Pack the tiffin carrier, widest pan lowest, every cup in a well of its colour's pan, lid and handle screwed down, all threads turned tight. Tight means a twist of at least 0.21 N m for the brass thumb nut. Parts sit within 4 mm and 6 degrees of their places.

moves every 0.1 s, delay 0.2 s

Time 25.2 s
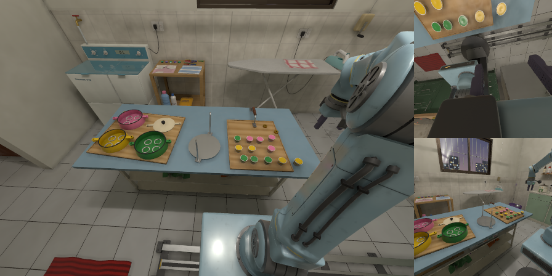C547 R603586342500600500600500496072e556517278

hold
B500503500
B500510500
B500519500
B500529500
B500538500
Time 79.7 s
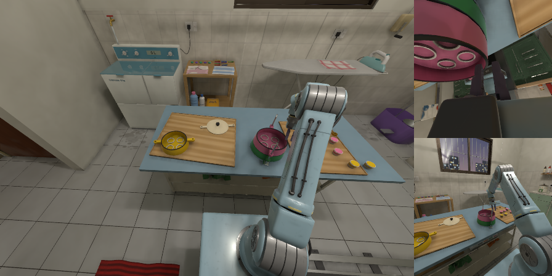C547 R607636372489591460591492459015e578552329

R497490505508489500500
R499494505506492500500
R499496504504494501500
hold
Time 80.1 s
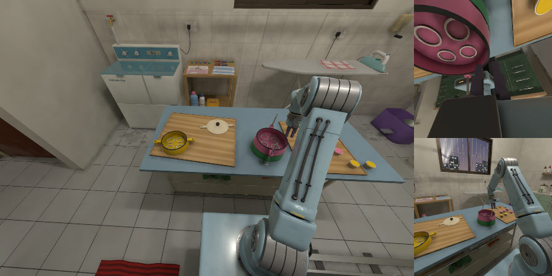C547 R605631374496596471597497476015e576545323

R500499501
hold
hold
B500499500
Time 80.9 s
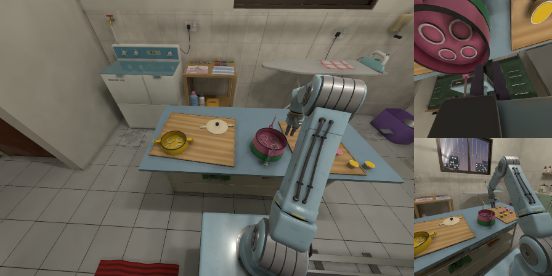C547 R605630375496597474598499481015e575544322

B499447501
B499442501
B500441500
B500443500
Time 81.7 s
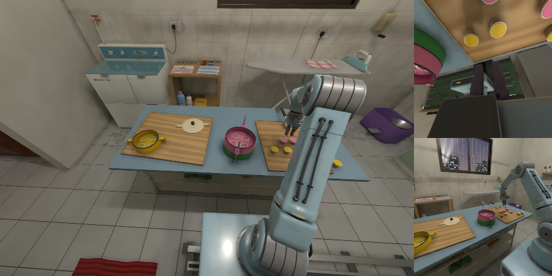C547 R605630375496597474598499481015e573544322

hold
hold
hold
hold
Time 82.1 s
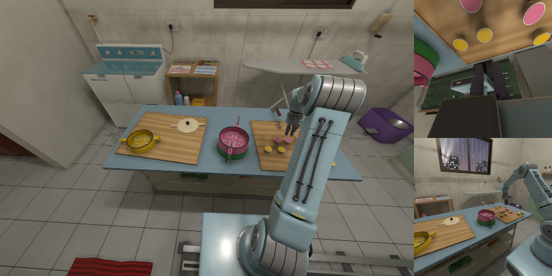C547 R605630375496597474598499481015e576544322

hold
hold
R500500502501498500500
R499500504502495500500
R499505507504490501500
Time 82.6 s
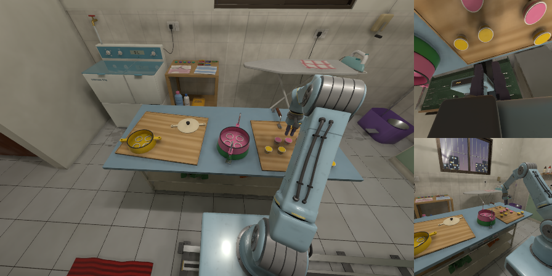C547 R605630375496597474598499482015e576544322

R499512510506486501500
R499516512506485501500
R498516512506484501536
R498517512507484502500
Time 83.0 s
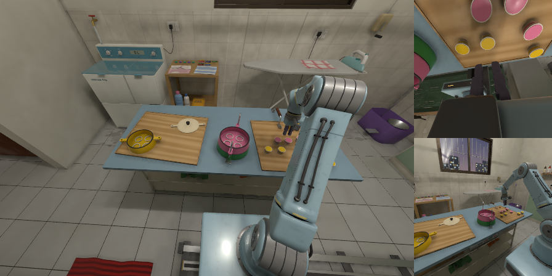C547 R605633378499598480600501498015e576544322

R498518512507484502500
R498520513507484501500
R498521512507484501500
R499521509506485501500
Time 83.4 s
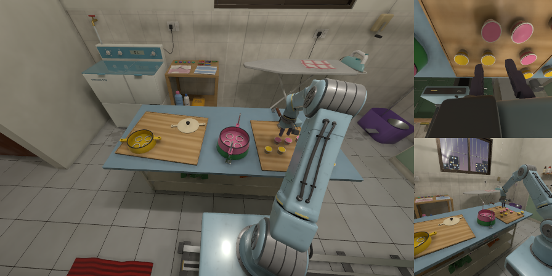C547 R604641384500599490597502522044e579547324

R499519506506487501500
R500516503504491501500
R500511501502495500500
R500506500501498500500
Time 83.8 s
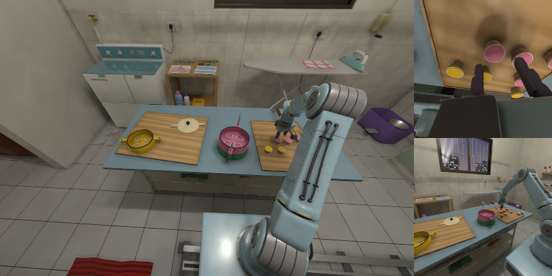C547 R603650387499600499591501543051e583550325

R500503500
hold
hold
hold
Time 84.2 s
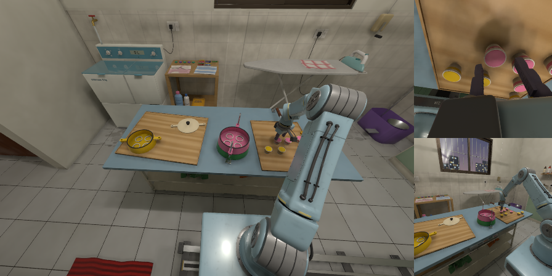C547 R603652387499600500589501545051e584551325

hold
hold
R499500500
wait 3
R500507500
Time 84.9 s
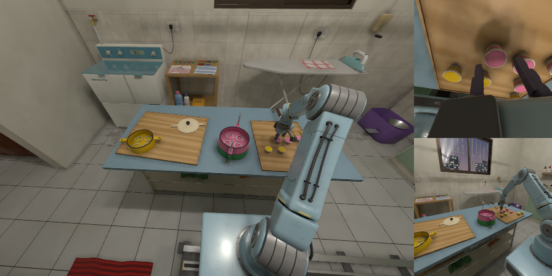C547 R603652387499600500589501545051e584551326

R500514500
R500517500
R501514500
R501509500
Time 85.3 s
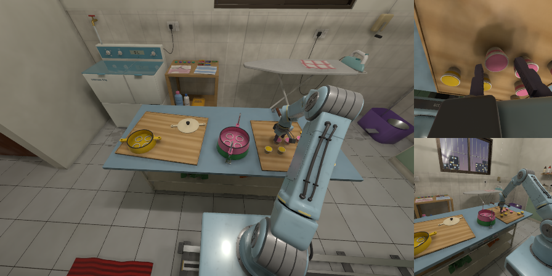C547 R603656387499600500589501545051e585553327

R501505500
hold
hold
R500500500501500500487
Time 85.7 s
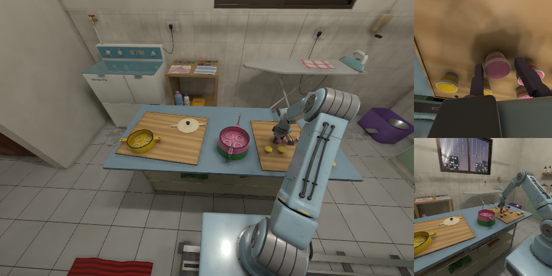C547 R603660387499600500589501545051e586555328

hold
R500500500500500500500
hold
hold
hold
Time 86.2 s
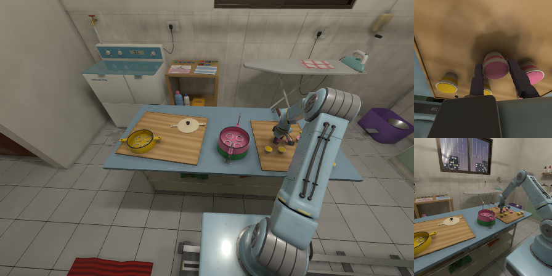C547 R603660387499600501589500545040e586555328

R500492500
R498483500
R492470500
R483462501500501500500
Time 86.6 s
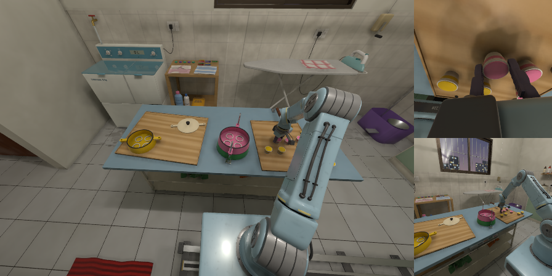C547 R603657387499600501589500545040e585554327

R471462501
R460469500499501500500
R454477500499501500500
R451481501500501500500
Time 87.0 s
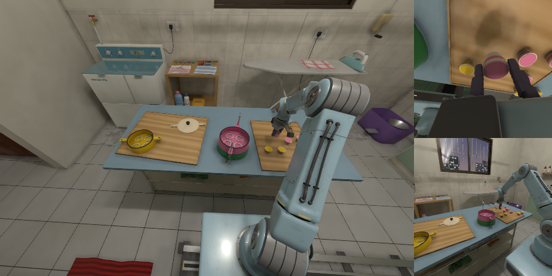C547 R594643388499600501590500544040e579546323

R451485501500502500500
R449488501
R449490501500501500500
R449491501
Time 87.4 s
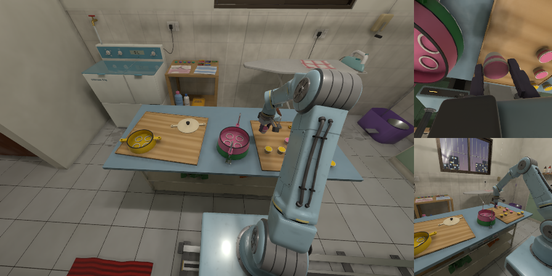C547 R572635387500600500591500542040e567539320

R448493501500501500500
R449496501500502500500
R448501500499502500500
R450508500499502500500
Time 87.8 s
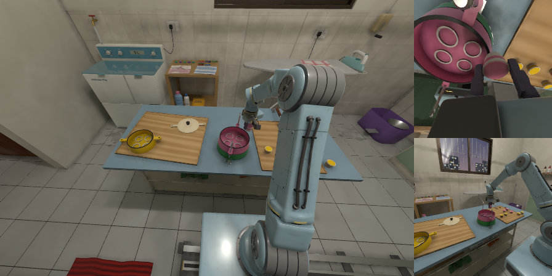C547 R550631387500600500591500541040e556536319

R458519501500502500500
R470527501500502501500
R484525500
R494518500
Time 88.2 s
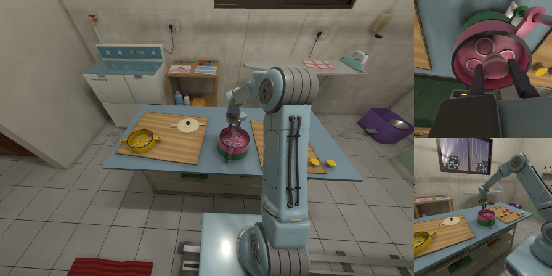C547 R530637387500600500593500538040e546538321

R500510500
hold
R500501500
R500500500
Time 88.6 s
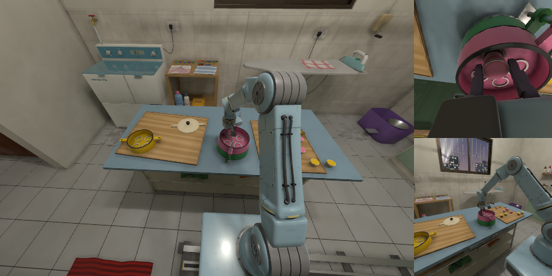C547 R527644387499600499593501537040e543542325

hold
hold
R500504500501501499500
R501507500
R500507500
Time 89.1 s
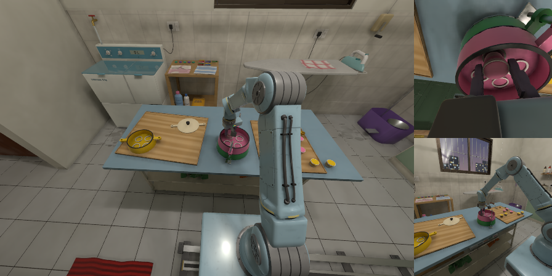C547 R527644387499600500593501537040e543542325

R501505500500500500506
hold
hold
hold
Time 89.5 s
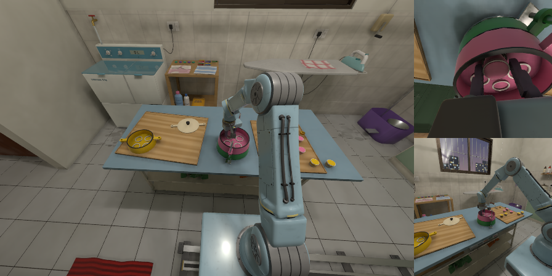C547 R528647387500600500593500536046e543543326

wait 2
R499491500
R501483500
R514478500
R530479500500499500500
